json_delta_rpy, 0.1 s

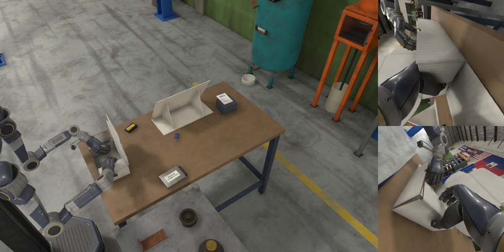R 499 -65 884, 42 35 -84, 3 92 40, 61, tips 15 5 125, 21 80 125, 4 82 125, -12 79 122, -28 80 109. L 518 147 824, 71 -6 -70, 0 100 -7, 0, tips 16 -41 123, 21 -55 125, 4 -54 124, -13 -52 120, -27 -53 109. Base. Camera 419 -1184 2186, 34 64 -69, 86 -50 -4

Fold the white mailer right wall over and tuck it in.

{"right": {"position": {"x": 1.5, "y": -0.3, "z": -6.9}, "rotation": {"roll": -3.4, "pitch": 0.4, "yaw": 0.2}, "grip": 0.56, "little": {"little_x": 0.0, "little_y": -1.2, "little_z": 0.0}}}
